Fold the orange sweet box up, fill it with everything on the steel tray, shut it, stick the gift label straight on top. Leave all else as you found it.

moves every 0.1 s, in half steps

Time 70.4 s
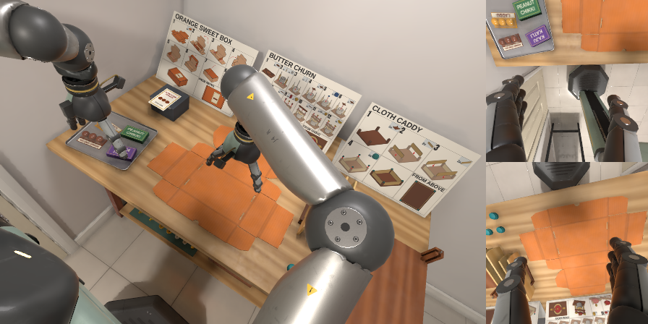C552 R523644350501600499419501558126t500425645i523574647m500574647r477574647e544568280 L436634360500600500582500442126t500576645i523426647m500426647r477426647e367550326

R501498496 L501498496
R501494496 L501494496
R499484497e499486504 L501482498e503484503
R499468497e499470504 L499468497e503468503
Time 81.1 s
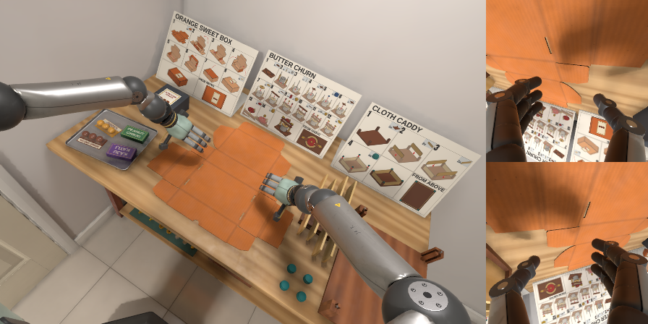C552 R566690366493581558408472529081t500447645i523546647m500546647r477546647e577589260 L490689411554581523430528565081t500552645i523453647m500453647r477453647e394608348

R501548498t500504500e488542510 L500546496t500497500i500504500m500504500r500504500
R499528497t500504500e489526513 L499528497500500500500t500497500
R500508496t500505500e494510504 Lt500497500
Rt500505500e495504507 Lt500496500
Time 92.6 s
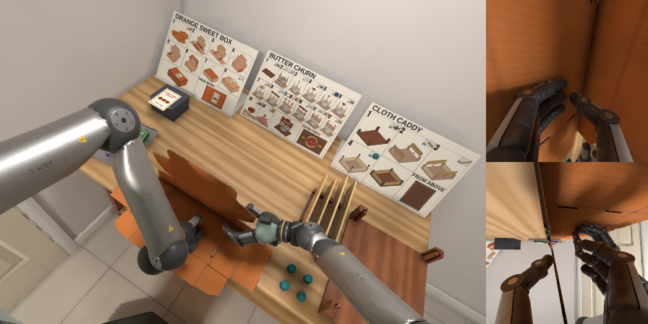C552 R526685331417546531472513405043t500470645i523530647m500530647r477530647e584598248 L500701333537568563535427558003t500512645i523491647m500491646r477491647e456597337

R481522453549468467500e514488480 Li500484503m500486504
R484530458545468465500e510496485 Lr500485503
R489532466542468469500e506500485
R491528473536472473500t500503499e503510491 Lr500485503
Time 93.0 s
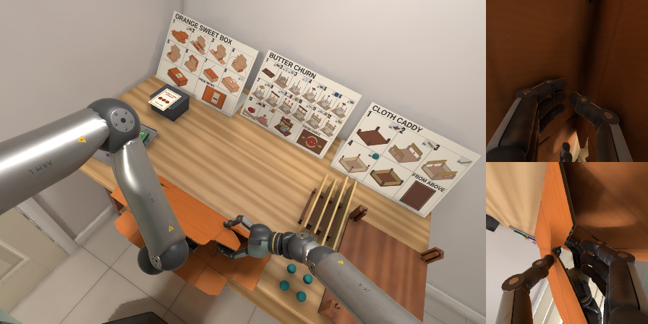C552 R524691323422555529501548412042t500470645i523530647m500530647r477530647e587597243 L500701333537568563535426558003t500511645i523491647m500490647r477491646e455597337

R494520483521482482500t500503498e502510494
R494512487e501510498 Li500484504r500484504
R496500500487504506500e497510501 Lm500486503
R500488513472516517500t500509498
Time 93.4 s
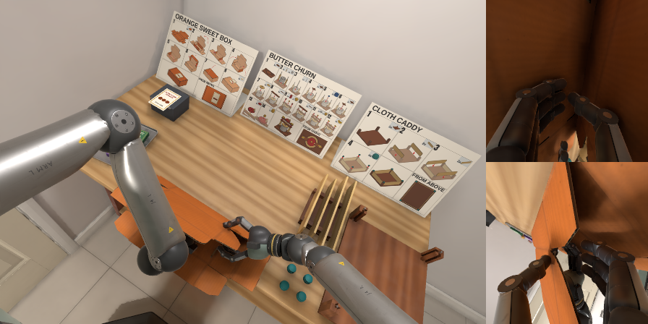C552 R524692322422556528503548413045t500467644i523530647m500530647r477530647e588598242 L500701333538567564535426558002t500510644i523491647m500490647r477491647e456598337

R507474528458530527500t500509499 Lt500503501
R514464542447540534500t500507499
R520466550442544536500 Lt500501500
R524474556441544533500
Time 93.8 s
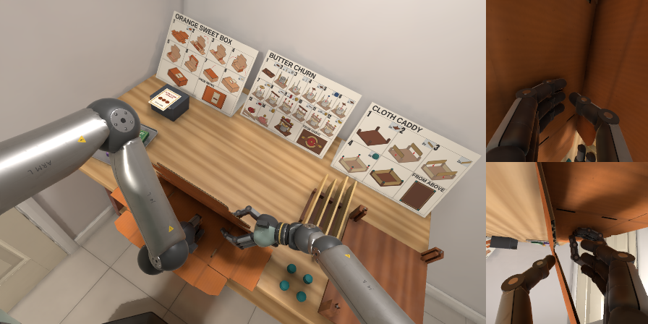C552 R527685331419549532468508406039t500473644i523530647m500530647r477530647e587603241 L500701333537568563535426558004t500512645i523490647m500490647r477490647e455597337

R528484557439544531500t500501501
R533496555440544529500t500499501
R540514542442542525500t500498501
R546526526446540518500t500496501 Li500485503
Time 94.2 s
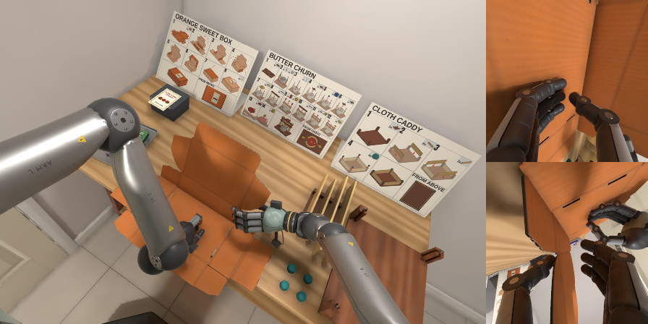C552 R535686342420548536443460428040t500472644i523530647m500530647r477530647e583609246 L500701333537568563535426558004t500512645i523490647m500490647r477490647e455597337

R547538500465528508500
R541542477483514500500t500497500
R527534461500502494500t500498500
R509518452510498491500
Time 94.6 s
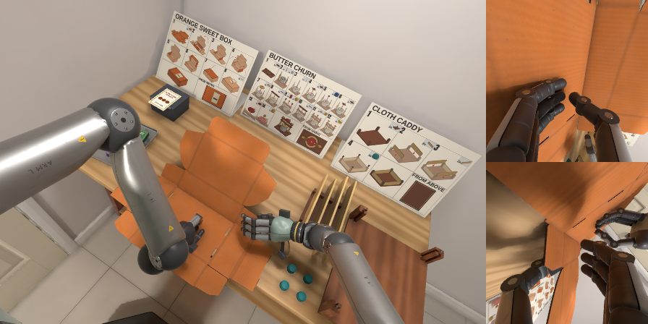C552 R543694336424552539437454438043t500469645i523530647m500530647r477530647e584612243 L500701333537568563535427558004t500512645i523490647m500490647r477490647e455597337

R487494448510504491500
R466474453507512494500e534484425
R449468466506514496500
R436470483506516496500
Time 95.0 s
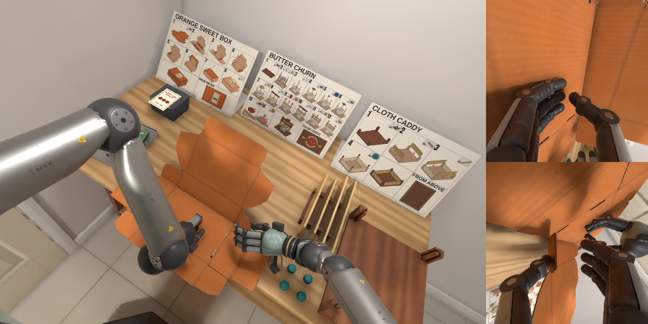C552 R535689327430553548430460441045t500467645i523530647m500530647r477530647e590610228 L500701333537568563535426558005t500512645i523490647m500490647r477490647e455597337

R430476504505516498500 Li500486503m500488502
R430488521505514498500
R437500536505512498500 Lr500486503
R448510543503510497500
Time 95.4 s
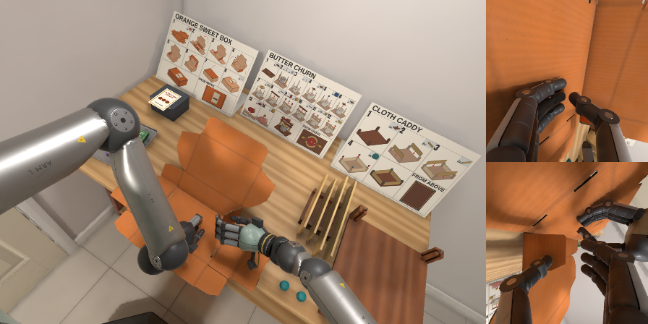C552 R521688333437553557423464447045t500468645i523530647m500530647r477530647e590613227 L500701333537568563535426558004t500512645i523490647m500490646r477490647e455597337

R466512541503508499500t500502500
R482510525501506498500
R499502502 Lm500487503
R517492478
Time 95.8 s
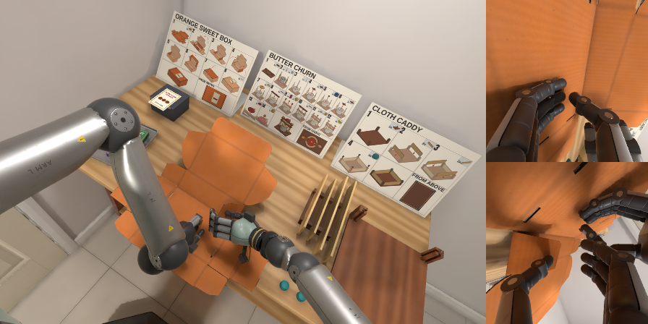C552 R519689336439553559421465450043t500469645i523530647m500530647r477530647e587616231 L500701333537568563535426558004t500512645i523490647m500490646r477490647e455597337

R539488457e521478455
R560486443e525472439 Li500486503m500487504
R575488441t500499500e523472432
R573494448e517474442
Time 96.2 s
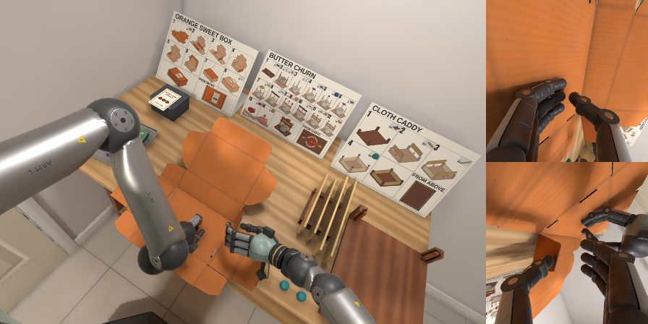C552 R533686324440553559421465450043t500469645i523530647m500530647r477530647e592611218 L500701333537568563535426558004t500512645i523490647m500490647r477490647e455597337

R541498470
R511498493 Li500487503
Lm500488503
hold
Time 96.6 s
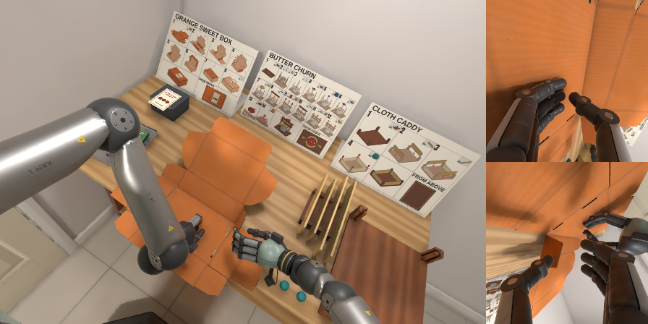C552 R536686322439553559421465450043t500469645i523530647m500530647r477530647e593609214 L500701333537568563535426558005t500512645i523490647m500490647r477490647e455597337

hold
Lr500487503
R499502504
R500504504
hold
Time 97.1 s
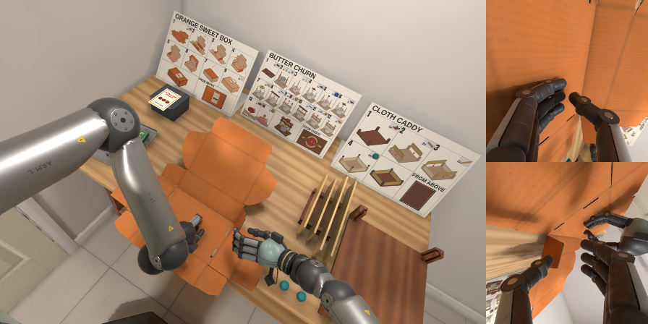C552 R536686322439553559421465450043t500469645i523530647m500530647r477530647e593609215 L500701333537568563535426558005t500512645i523490647m500490647r477490647e455597337

R499500502
Lm500489503
hold
R495500496507494494500t500501500i500499500m500499500r500499500 L496516499499496497500t500501500i500486502m500487502r500486502
R489500477525474473500 L496500500495490496500r500485502
R485500460540456455500t500503500i500497500m500497500r500497500 L496484505489478496500t500502500i500484502m500486502r500484502
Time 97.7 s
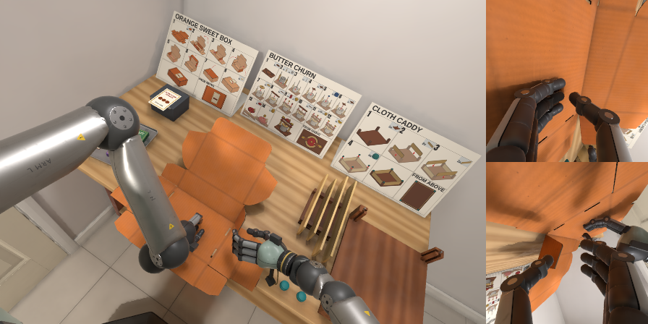C552 R535686320439553558423476441043t500469645i523529647m500529647r477529647e594608214 L500700334536569563533428561009t500513645i523486647m500486648r477485647e454597337

R481500453545448448500t500504499 L493480512474456495500t500505500i500484501m500486501r500485501
R479498452548446445500t500501500i500499500m500499500r500499500 L492478522462438492500t500504500i500492501m500497500r500497500e468470524
R479498454548448445500t500501500i500499500m500499500r500499500 L491482529457432490500t500506500i500502498m500503498r500504498e466456524
R479500452545448446500t500507499i500496499m500496499r500496499 L493482531453428489500t500505500i500507498r500507498e453466523
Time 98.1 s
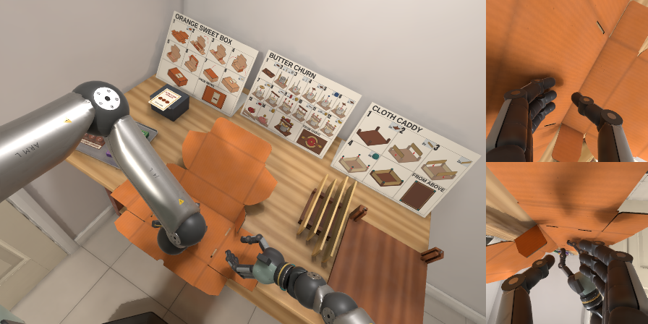C552 R532686310439558554454528416039t500471645i523527647m500527647r477527647e595603209 L499697338515583554499446584022t500517645i523474648m500477648r477475648e448591342

R481502453545448446500t500502500i500498500m500498500r500498500 L494484534452426491500t500508500i500504498m500501498r500502498
R481502453548446445500t500504500i500496500m500496500r500496500 L491484535450426492500t500504500i500503499m500501499r500502499
R479502454547446447500t500506499i500497500m500497500r500497500 L490486533450428490500t500506500i500498500m500497500r500497500
R477500453545448448500t500499500i500500501m500500501r500500501 L490488533452430491500t500502500i500499500m500498500r500499500
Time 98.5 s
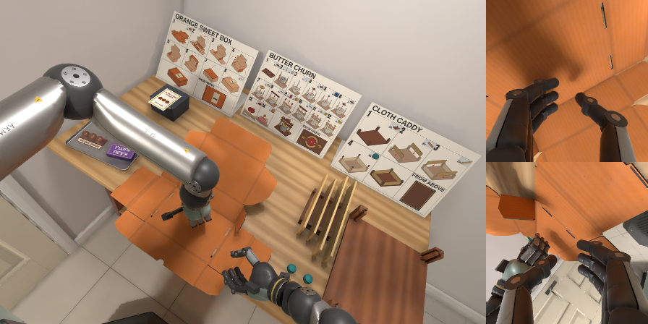C552 R528687300442564551507566425030t500476644i523524647m500524647r477524647e596599204 L497694345499597523447480582026t500523645i523479646m500479647r477479646e435590347

R472502455542454451500t500501500i500498500m500498500r500498500e502488484 L492500527460442492500t500505500i500495500m500495500r500495500
R460506459537464458500i500499500m500499500r500499500 L492512521470456493500t500507500i500492500m500493500r500493500
R436514472522484474500 L494524511484476498500t500510500i500490500m500490500r500490500
R414520479509502488500t500498501i500502500m500502500r500502500 L497528503t500511500i500490500m500490500r500489500
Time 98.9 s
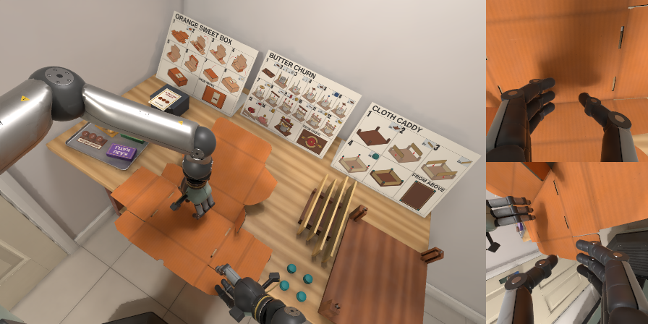C552 R519689292448567554544575450029t500476644i523523647m500523647r477523647e596600202 L496696349499600500422499562040t500529645i523471647m500472647r477472647e429595349

R402522483503514497500t500497501 L498522499i500493500
R395524484503518499500 L498510499501500498500r500496500
R394524486500520500500t500496500i500503500m500503500r500503500 Lm500498500
R401524491500518500500t500498500i500501500m500501500r500501500e464584561 L496500499
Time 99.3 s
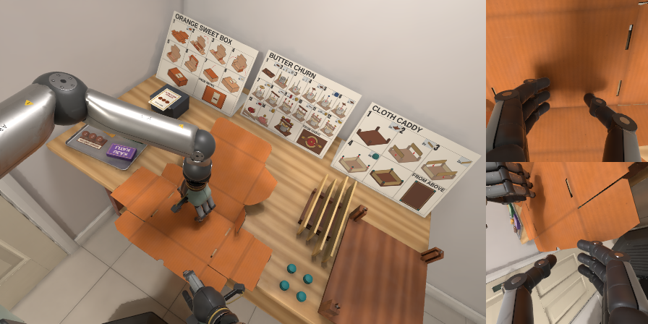C552 R498694289456567560539574446034t500474645i523525647m500525647r477525647e592614212 L496699349499600500421499562054t500537645i523465647m500465647r477465646e429597348

R414532496500514500500t500497500i500503500m500503500r500503500e459582557 L498504499
R434540505500510500500 L498508499
R454544515t500498500 L498514499
R471540521 L498518499
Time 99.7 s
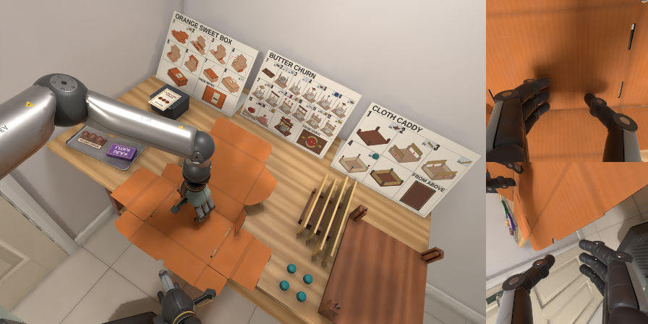C552 R483702290461567563535574443039t500471645i523528647m500528647r477528647e583630223 L496701349499600500422499562055t500537645i523465647m500465647r477465646e429598348

R491526529 L499520497
R508512535 L499516497
R519504541 L498516499
R521500540 Lr500498500
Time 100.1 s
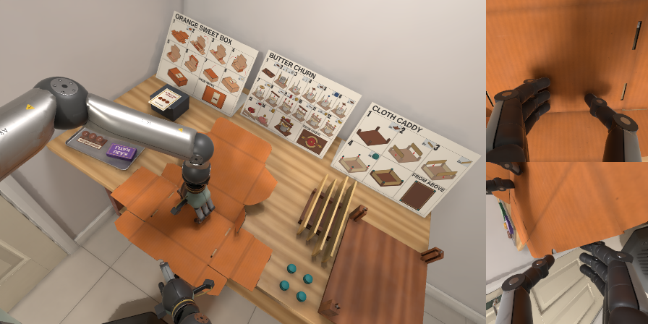C552 R483706297461567563535575444040t500471645i523528647m500528647r477528647e581631228 L496703349500600500422500562054t500537645i523466646m500466646r477466646e430599348

R513500522 Li500498501m500498501r500498501
hold
Lm500497501r500497501
R499498502 Li500497501
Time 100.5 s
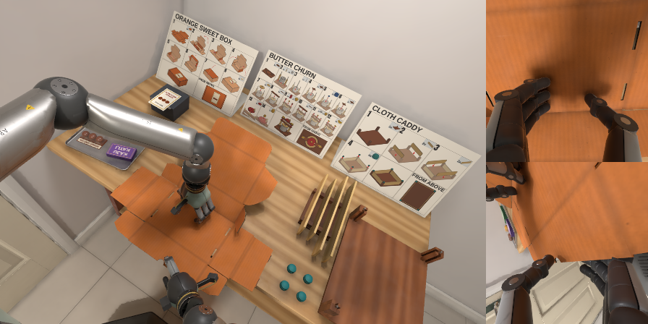C552 R485706300461567563536574443040t500471645i523528647m500528647r477528647e581630229 L496703349500600500422500562054t500537645i523465646m500465646r477466646e430599348

R499492502
R499472502 L498520499
R501452503e515470506 L498522499m500496501r500496501
R505444508e517462511 Li500496501
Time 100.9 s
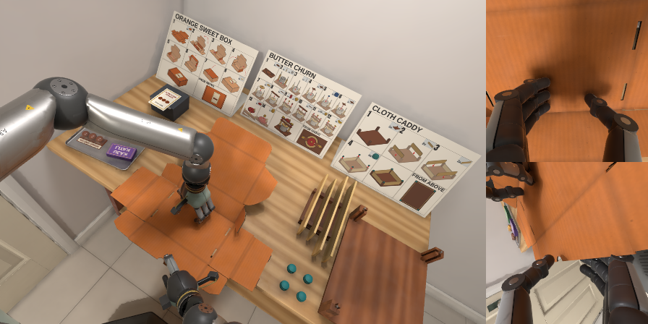C552 R485700300461567563535575443040t500471645i523529647m500528647r477528647e583627229 L496703349500600500422500562054t500537645i523465646m500465646r477465646e430599348

R509446516e517462511 Le510506495
R514450525i500497499e514460514
R518456532e512458519 L497524497t500501501m500496501r500496501
R521464542497500497500i500493499 Li500496501
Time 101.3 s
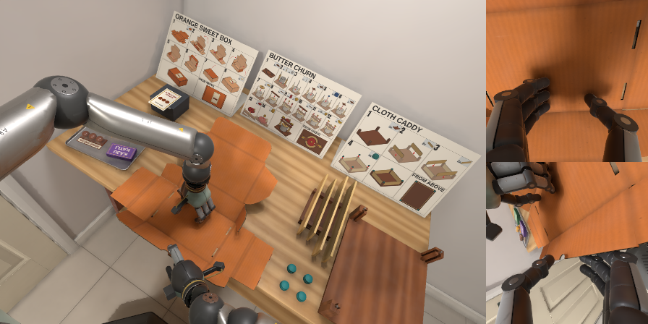C552 R488691305460567563535575443040t500471645i523535648m500528647r477528647e586619232 L496703350500600500421500561054t500537645i523465646m500465646r477465646e430598348

R524474550493500495500i500489498 Lm500496501r500495501
R525486554490498492500i500488498 Lm500495501
R527496555488498491500i500487498
R525504552492500493500i500487498
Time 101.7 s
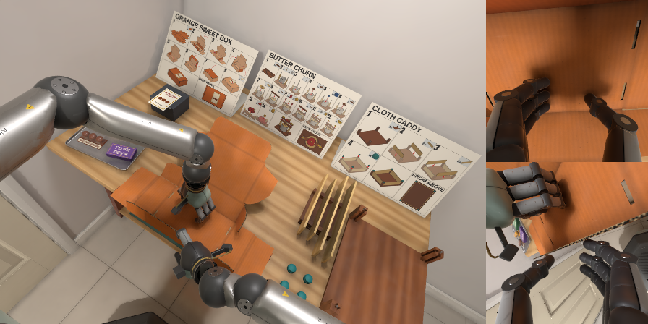C552 R493688314463572558538569438040t500470645i523533647m500528647r477528647e585611240 L496703350500600500421500561054t500537645i523465646m500465646r477465646e430598348

R523510543i500486498
R514510525499500497500i500490498 Lt500502501i500495501r500495501
R507504509501500498500i500495499 Li500495502m500495502
R495496492504500501500 Lr500494502
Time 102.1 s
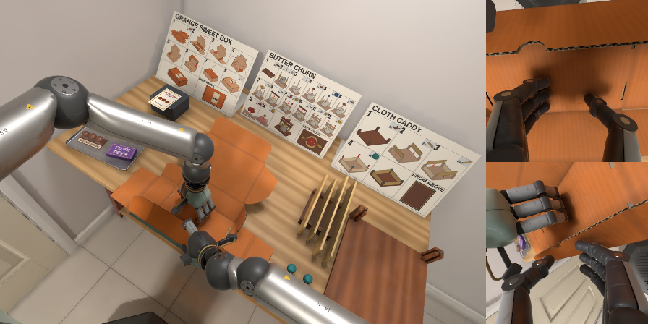C552 R496689320464574557539567437040t500470645i523520645m500528647r477528647e585610243 L496703350500600500421500561054t500537645i523464646m500465646r477465646e430598348

R485494471506500502500i500501501
R473496452506498502500i500504502e507516475
R467504439505500504500i500506502e503522474 Lt500503501r500495501
R464516436i500507502
